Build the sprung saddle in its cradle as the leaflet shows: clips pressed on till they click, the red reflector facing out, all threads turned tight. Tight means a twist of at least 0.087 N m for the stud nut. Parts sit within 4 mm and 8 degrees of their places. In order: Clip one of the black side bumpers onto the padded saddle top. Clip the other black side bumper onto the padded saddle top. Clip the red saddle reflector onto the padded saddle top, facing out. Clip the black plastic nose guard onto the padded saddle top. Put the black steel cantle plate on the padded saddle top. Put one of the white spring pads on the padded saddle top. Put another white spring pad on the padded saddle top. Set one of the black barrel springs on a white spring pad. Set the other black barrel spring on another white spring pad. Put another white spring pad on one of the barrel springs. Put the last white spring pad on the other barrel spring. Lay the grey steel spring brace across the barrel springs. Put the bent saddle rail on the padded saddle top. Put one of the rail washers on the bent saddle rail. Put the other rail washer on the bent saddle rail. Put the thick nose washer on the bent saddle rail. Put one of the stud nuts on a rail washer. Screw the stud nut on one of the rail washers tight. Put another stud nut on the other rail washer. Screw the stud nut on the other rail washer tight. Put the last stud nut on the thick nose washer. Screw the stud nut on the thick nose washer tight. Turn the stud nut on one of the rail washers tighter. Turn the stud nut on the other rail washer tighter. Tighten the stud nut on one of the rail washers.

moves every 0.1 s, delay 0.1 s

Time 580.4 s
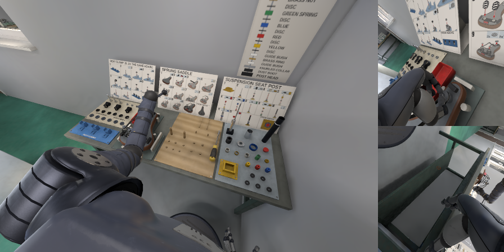C549 R559688247552530580415522547096t515488623i521606624m504606625r487607622l472604602e534609147 L436648408500600500572500430001t517467606i519445608m506456574r490460566l479461559e441619312 E532549

Lt504476485i505520484l501500497
Li505521483m500500497r500500497
Lt503475484i505523482m500500497r500500497l501499497
Lm500500497r500500497
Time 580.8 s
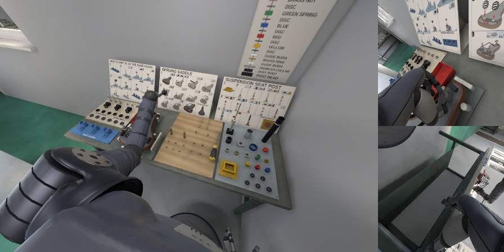C549 R559688247552530580415522548096t515488623i521606624m504606625r487607622l472604602e534609147 L436648408500600500571500430000t517465607i519445608m506456570r490460562l479461556e441619313 E532549

Lm500500497r500500497l500500498
Lt504476483i506523481m500500497r500500497l500500498
hold
Lm500500497r500499498l500499498
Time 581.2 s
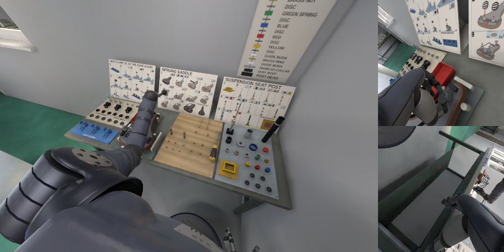C549 R559688247552530580415522548096t515488623i521606624m504606625r487607622l472604602e534609147 L436648408500600500571500430000t517465607i518445609m506456567r491460559l479460553e441619313 E532549

hold
Li506523480m500500497r499499499
hold
Lm500499498r499499499l500499499
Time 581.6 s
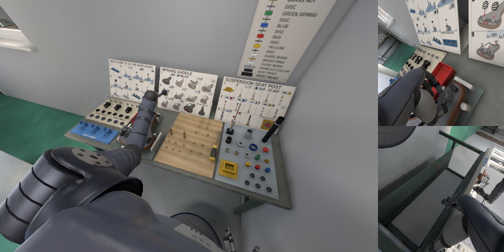C549 R559688247552530580415522548096t515488623i521606624m504606625r487607622l472604602e534609147 L436648408500600500571500430000t518465607i518445609m507456564r490459557l479460552e441619313 E532549

hold
hold
Lr500499499
hold
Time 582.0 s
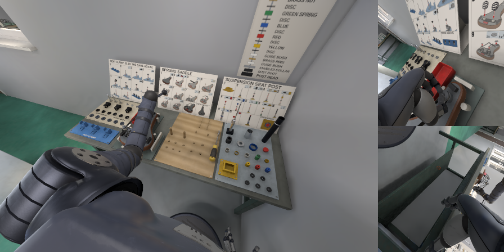C549 R559688247552530580415522548096t515488623i521606624m504606625r487607622l472604602e534609147 L436648408500600500571500430000t518465607i519445609m507455563r490458557l478459551e441619313 E532549

hold
hold
hold
L500500501500510500500
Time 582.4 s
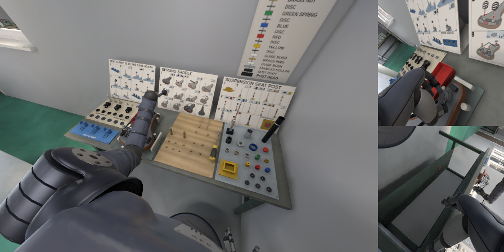C549 R559688247552530580415522548096t515488623i521606624m504606625r487607622l472604602e534609147 L436648408500600500571500430000t518465607i519445609m507455563r490458556l478459551e441619313 E532549

L500500501500521500500
L500500501500526500500
L500501501500526500500
L501501501500526500500
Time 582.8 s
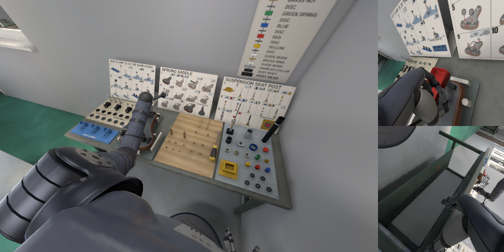C549 R559688247552530580415522548096t515488623i521606624m504606625r487607622l472604602e534609147 L436648408500600500543500410000t520465607i519445609m507455563r490458556l478459551e434619309 E532549

L501501501500526500500
L501501501500526500500t500476482r500499500
L501501501500526500500
L502501501500526500500
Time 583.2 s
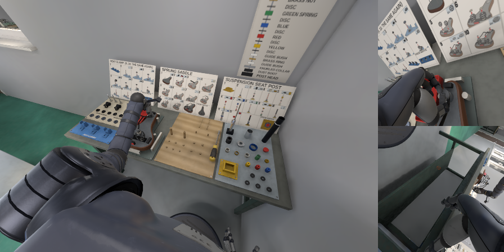C549 R559688247552530580415522547096t515488623i521606624m504606625r487607622l472604602e534609147 L436648409500600500511500401000t521465607i519445609m507455563r490457556l478459551e427618308 E532549

L502501500500526500500
L502501500500526499500
L503501500500526499500
L503501499500527500500
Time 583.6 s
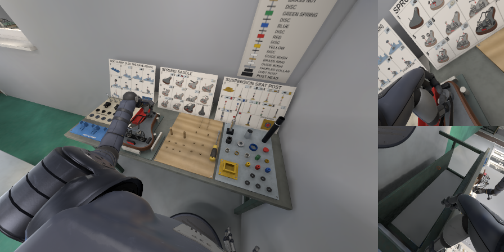C549 R559688247552530580415522547096t515488623i521606624m504606625r487607622l472604602e535609147 L436648409500600500474500404000t521465607i518445609m507455563r490457556l478459551e420613308 E532549

L503501499500525500500
L503501499500516500500
hold
hold
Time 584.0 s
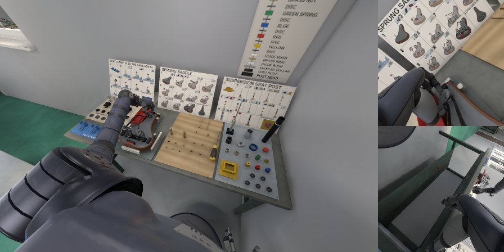C549 R559688247552530580415522547096t515488623i521606624m504606625r487607622l472604602e535609147 L436648409500600501448501415000t521465607i519445609m507455563r490457556l478459551e417609311 E532549

hold
Lt499476482
hold
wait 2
L501499500500500500500
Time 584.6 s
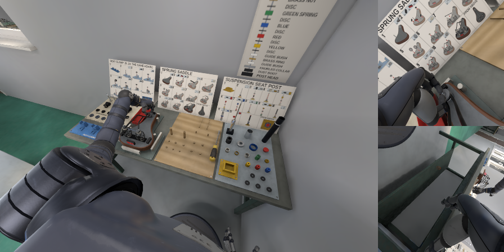C549 R559687247552530580415522548096t515488623i521606624m504606625r487607622l472604602e535609147 L436648409500600501447501415000t519464607i519445609m507455563r490457556l478459551e417609311 E532549

hold
hold
hold
L500500500500500500500
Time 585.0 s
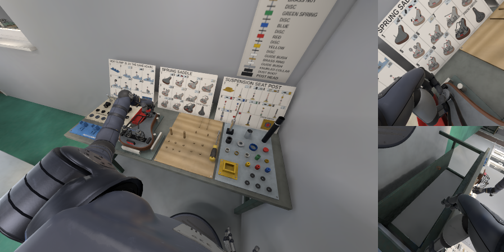C549 R559688247552530580415522548096t515488623i521606624m504606625r487607622l472604602e534609147 L436648409500600501447501415000t519464607i519445609m507455563r490457556l478459551e417609312 E532549

hold
hold
hold
hold
Lt499486491i503515490
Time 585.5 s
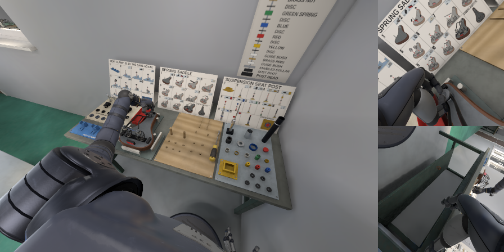C549 R559688247552530580415522548096t515488623i521606624m504606625r487607622l472604602e534609147 L436648410500600501447501415000t519464607i519445609m507455563r490457556l478459551e417609312 E532549

Lt500499499i500502499
Lt500501500i500499500
Lt500503500i499497500
Lt500504500i499495500
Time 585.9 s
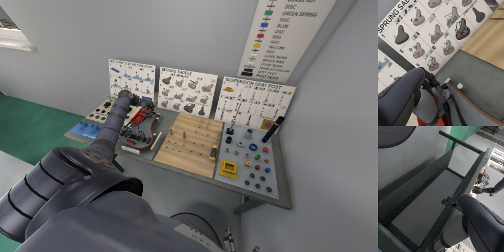C549 R559688247552530580415522548096t515488623i521606624m504606625r487607622l472604602e534609147 L436648410500600501447501415001t519465607i518444609m507455563r490457556l478459551e417609312 E532549

Lt500506500i499492500m500501503r500501502l500501501
Lt499503499i499494499m500501507r500502504l500501504
Li500497499m500501509r500501503l500501503
Lt499500500r500501506l501501506
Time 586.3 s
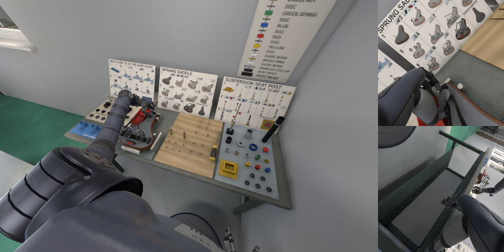C549 R559688247552530580415522548096t515488623i521606624m504606625r487607622l472604602e534609147 L436648410500600501447501415008t518469606i518437608m507457569r490459559l478460554e417609312 E532549

Lm500500505l501501504
L501499499t500499501r500501505l501501504
L502496498499500500500t500499500r500500502
L502493498r500500502
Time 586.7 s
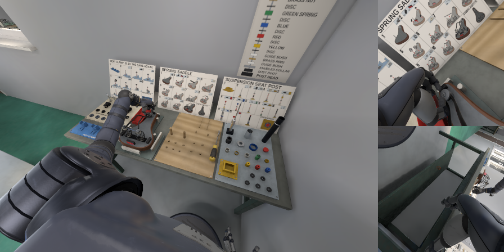C549 R559688247552530580415522548096t515488623i521606624m504606625r487607622l472604602e534609147 L436648409500600501447501415007t517469607i518437608m507457573r490460565l479461559e417609312 E532549

L501492499m500500501r500500501l500500501
L500493500
L500496500500499500500
hold
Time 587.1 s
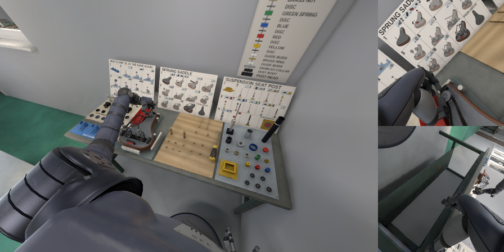C549 R559688247552530580415522548096t515488623i521606624m504606625r487607622l472604602e534609147 L436645409500600500448500415006t518468606i518437608m507457574r490460566l479461560e416608312 E532549

hold
hold
L500500500500498500500t500499499i500502499
L500501500500494500500t501495498i501506498m500500498r500500499l500500498
L500502499500491500500t500498499i500503499m499500500r500501500l501500500
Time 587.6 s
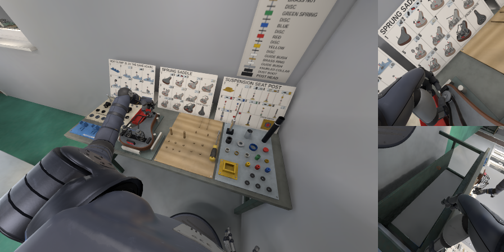C549 R559688247552530580415522548096t515488623i521606624m504606625r487607622l472604602e534609147 L436645409500600500451500413004t518467606i518439607m507457574r490460566l479461559e416609311 E532549

L500502499500488500500t501494498i501506498m500500497r500500498l500500498
L500502499500485500500t499502501i499498501m500500501r500500501l500500501
L500502499500483500500
L500502500500482500500
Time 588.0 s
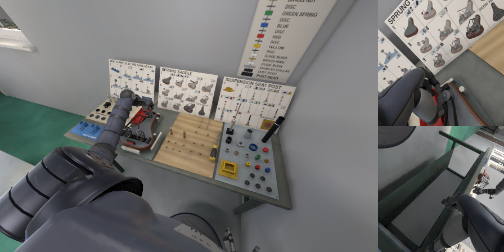C549 R559688247552530580415522548096t515488623i521606624m504606625r487607622l472604602e534609147 L436646409500600500468500405000t518464605i518441607m506457573r490460565l478461559e417611309 E532549

L500502500500481500500t500502501
L500502499500481501500
L500502499500483501500
L500502500500486500500
